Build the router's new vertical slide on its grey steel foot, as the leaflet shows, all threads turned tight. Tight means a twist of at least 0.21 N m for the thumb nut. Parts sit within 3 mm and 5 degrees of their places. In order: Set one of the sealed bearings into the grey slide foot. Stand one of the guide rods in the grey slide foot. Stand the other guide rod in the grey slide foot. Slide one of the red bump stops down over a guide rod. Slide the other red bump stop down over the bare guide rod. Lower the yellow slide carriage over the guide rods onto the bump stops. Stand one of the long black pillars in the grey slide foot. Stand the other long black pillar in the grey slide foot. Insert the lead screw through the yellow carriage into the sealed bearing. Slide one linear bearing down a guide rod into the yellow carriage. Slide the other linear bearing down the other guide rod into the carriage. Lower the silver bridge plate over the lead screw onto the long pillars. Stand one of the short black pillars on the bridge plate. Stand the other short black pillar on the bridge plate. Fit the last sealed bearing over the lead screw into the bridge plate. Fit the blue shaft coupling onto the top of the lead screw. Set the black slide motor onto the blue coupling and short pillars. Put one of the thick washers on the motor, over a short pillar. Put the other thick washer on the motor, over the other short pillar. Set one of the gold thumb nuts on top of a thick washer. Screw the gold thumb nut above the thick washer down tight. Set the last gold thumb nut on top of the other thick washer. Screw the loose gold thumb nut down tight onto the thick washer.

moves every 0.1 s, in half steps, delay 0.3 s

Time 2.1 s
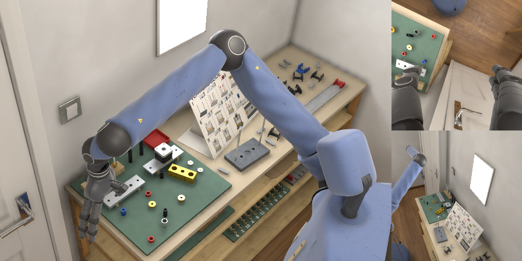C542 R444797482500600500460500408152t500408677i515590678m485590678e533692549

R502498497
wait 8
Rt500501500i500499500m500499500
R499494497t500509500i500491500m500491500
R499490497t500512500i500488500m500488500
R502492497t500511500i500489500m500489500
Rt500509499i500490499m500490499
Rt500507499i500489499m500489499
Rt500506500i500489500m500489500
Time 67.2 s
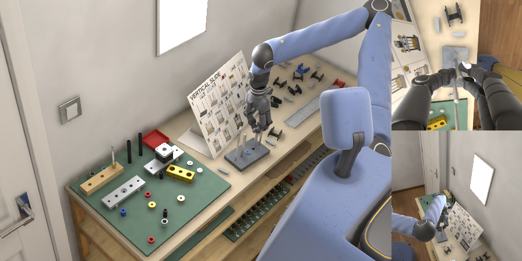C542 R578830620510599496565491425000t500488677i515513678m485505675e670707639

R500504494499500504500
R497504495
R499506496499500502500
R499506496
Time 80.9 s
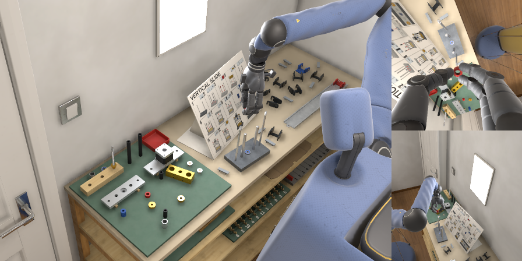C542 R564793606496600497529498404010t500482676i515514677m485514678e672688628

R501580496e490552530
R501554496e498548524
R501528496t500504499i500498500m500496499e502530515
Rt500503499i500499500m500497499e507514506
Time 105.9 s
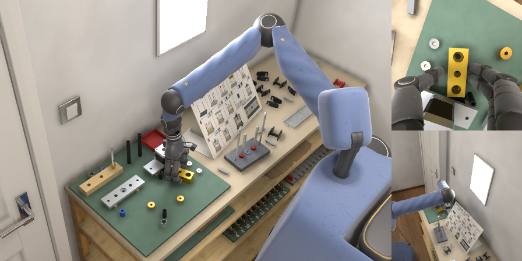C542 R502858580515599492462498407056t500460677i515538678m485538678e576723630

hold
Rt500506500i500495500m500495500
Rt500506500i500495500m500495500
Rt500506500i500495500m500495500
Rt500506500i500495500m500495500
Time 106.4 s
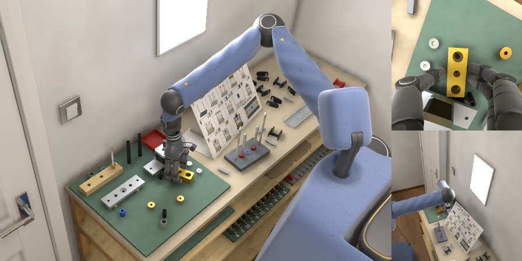C542 R502858580515599492462498407050t500463677i515535678m485535678e576723630

Rt500506500i500495500m500495500
Rt500500499i500499500m500499500
Rt500508497i500495498m500494498
R501498498t500515495i500489497m500489497
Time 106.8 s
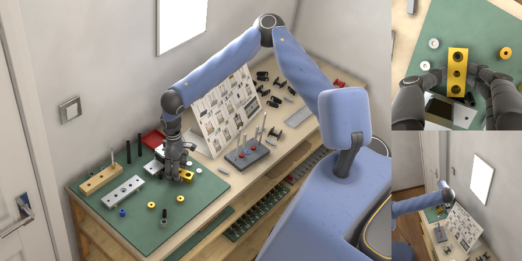C542 R502858580515599492462498407038t500470677i515530678m485530678e576723630

Rt500521493i500485495m500485495
hold
Ri500485495m500485495
Ri500485496
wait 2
R506474500500496500500e509482498
R515450504500492500500e519462497
R530424512502488501500
R541410517502482501500
R547402518500480500500
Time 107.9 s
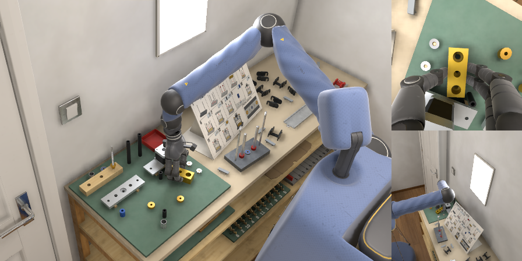C542 R502856580515598492463498407034t500472676i515528678m485528678e577721630

R549402519500478500500e566436501
R548404521500478500500e567434497
R546404520500478500500e567438495
R548404521500478500500e568442493
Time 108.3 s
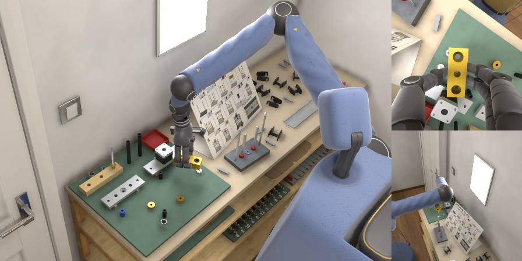C542 R510839584515599494475498403034t500472676i515528678m485528678e588709630

R550406521500478500500e569444489
R556410523501476498500
R561414526501472498500
R569422530501468498500
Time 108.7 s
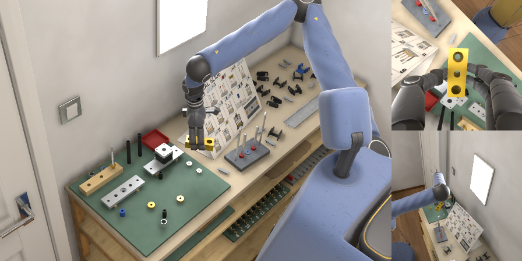C542 R521819589515599497491498400034t500472676i515528678m485528678e604694629

R576434534502466499500e589466492
R580448535502464499500e590474494
R580460535501464498500e588480494
R578476535501464496500e583468482
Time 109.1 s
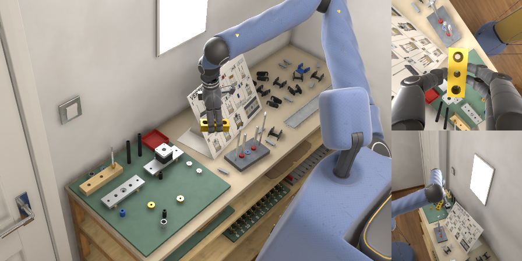C542 R534801595515599500511498401034t500472676i515528678m485528678e622684628

R578488535501464496500e580470477
R578502535501464496500e577470474
R580516535501464496500e574486484
R571542531503468497500e558516507
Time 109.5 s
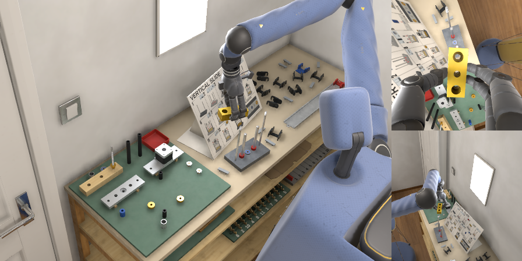C542 R551794604514599504537499407034t500472676i515528678m485528678e641678625

R556568525502476499500e539542527
R533584515501486498500e509548535
R513584505501494498500
R502566499e485552535
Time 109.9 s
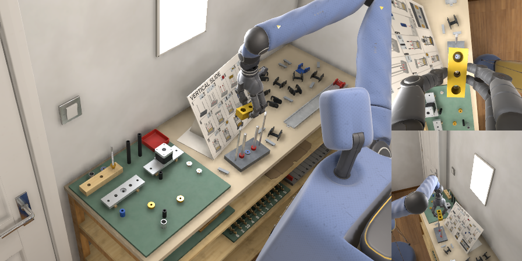C542 R568798611514599508560498420034t500472676i515528678m485528678e657676622

R499542496e492544529
R501518496
hold
hold
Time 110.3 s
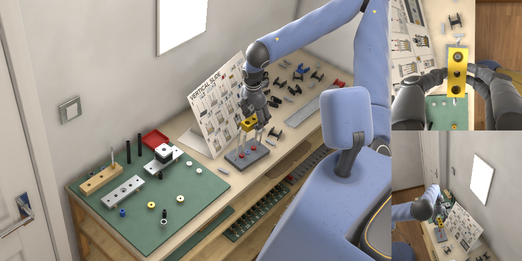C542 R572816614515598509565497424034t500472676i515528678m485528678e655685630

hold
hold
R499500496
R499504496
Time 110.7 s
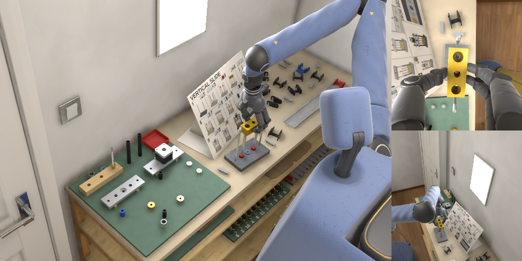C542 R573819614515598510565498424034t500472676i515528678m485528678e655688631

R499504496
R497504495502498501500
R499504496
R499504498
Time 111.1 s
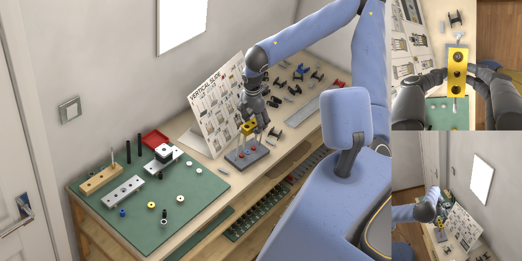C542 R573820614515598510565498424034t500472676i515528678m485528678e655689632

R499504498
R501504498
R501504496
R501504496
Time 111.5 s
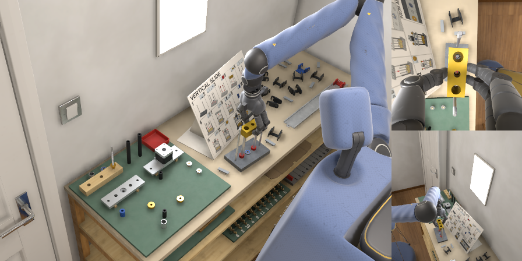C542 R572822614514598510566498425034t500472676i515528678m485528678e653689632

R499502496
hold
hold
hold
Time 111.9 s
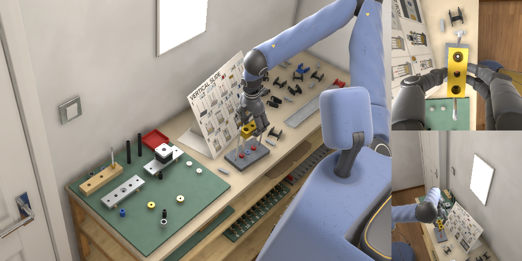C542 R572824614514598511566498425034t500472676i515528678m485528678e653690633

R501516496
R501536498
R499550498e479530515
R499556498e478528515
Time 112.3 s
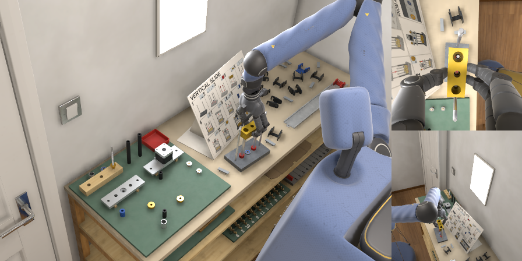C542 R572824614514598511566499425034t500472676i515528678m485528678e652691633

R499558498500500500500
R501556496e488560530
R501554496e497574534
R501552498e497564528
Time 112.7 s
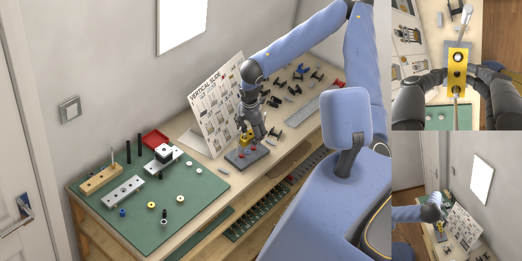C542 R572837614515598510566498425034t500472676i515528678m485528678e647696636

R501538498e494538515
R499524498
R499508496
hold
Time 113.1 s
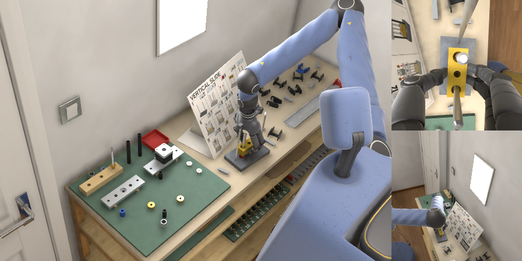C542 R572849614515598510566498425034t500472676i515528678m485528678e644708642

hold
R501496498
R501498498t500514496i500489497m500489497
Rt500504499i500497499m500497499
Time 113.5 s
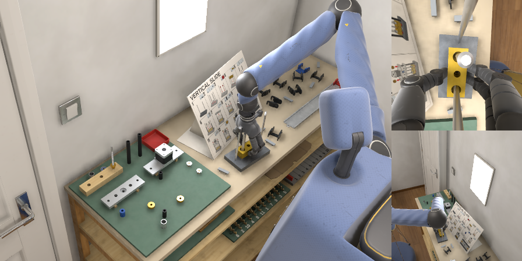C542 R572852614515598510566498425034t500472676i515528678m485528678e643710643

Rt500499500i500501500m500501500
Rt500498500i500502500m500502500
Rt500497500i500503500m500503500
Rt500497500i500503500m500503500
hold
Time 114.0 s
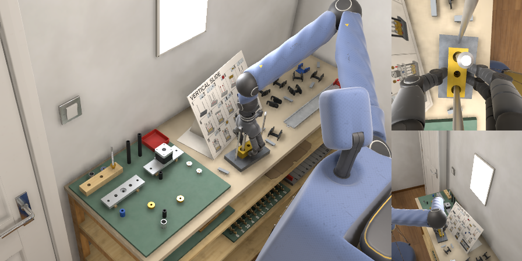C542 R572852614515598510566498425038t500470677i515530678m485530678e643710643

Rt500498500
Rt500498500
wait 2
R499494496
R499476496
R501452498
R501424498e531464483
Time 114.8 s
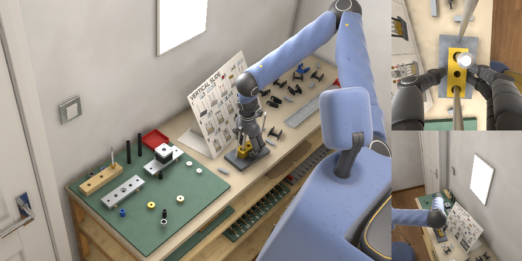C542 R572852614515598510566498425045t500465677i515533678m485533678e643710643

R501404496e537450477
R501394496e540448473
R499390496e538450473
R495390497e532450471
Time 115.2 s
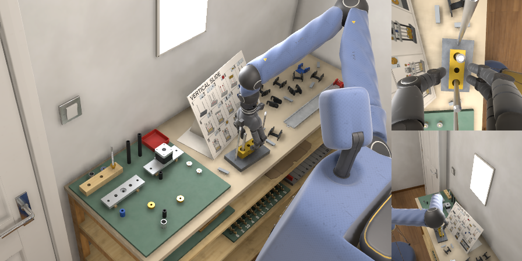C542 R572840614514598510566498425046t500465677i515533678m485533678e647705641

R485392496e520450470
R462402494e492434461
R438414492498500499500e463422453
R416432491498500501500e443440465
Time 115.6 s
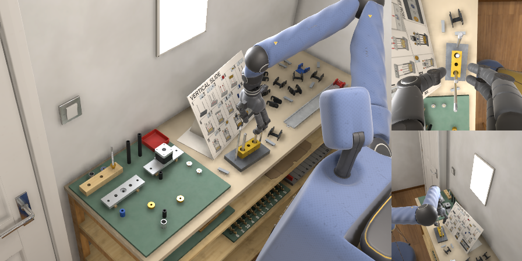C542 R571817614514598510566499425046t500465677i515533678m485533678e655693634

R403450491497500503500e431466478
R399468492495500503500e422484488
R396474494495500503500e420492490
R395478491497500505500e420496490
